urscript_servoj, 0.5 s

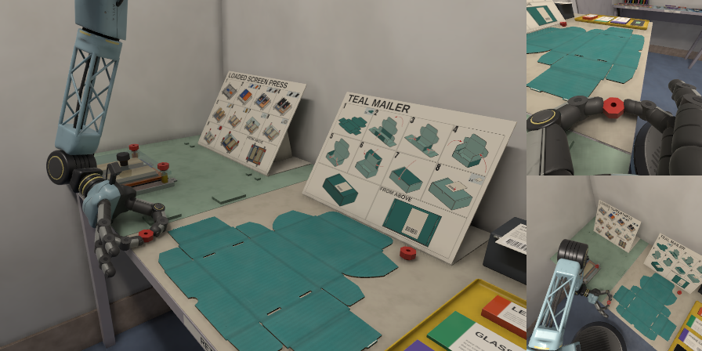R joints 26 82 15 111 -80 80 -74, 361 -284 10, -55 -74 -38, -80 60 -1, 25, tips 0 -27 158, 30 94 177, 0 22 160, -30 95 176. Torso joints 688. Base. Camera -362 -499 435, 93 -3 -37, -3 -100 1
servoj([0.4568, 1.4278, 0.2683, 1.9293, -1.3951, 1.4032, -1.2976])
rq_move(212)
set_thumb([0.000, -0.027, 0.158])
set_index([0.030, 0.094, 0.177])
set_middle([0.000, 0.022, 0.160])
set_ring([-0.030, 0.095, 0.176])
set_torso([0.688])
set_base([0.000, 0.000, 0.0000])

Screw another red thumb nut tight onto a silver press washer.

servoj([0.4542, 1.4171, 0.2713, 1.9390, -1.3891, 1.4043, -1.2978])
rq_move(197)
set_thumb([0.000, -0.033, 0.158])
set_index([0.030, 0.099, 0.174])
set_middle([0.000, 0.029, 0.160])
set_ring([-0.030, 0.100, 0.173])
set_base([0.000, 0.000, -0.0001])
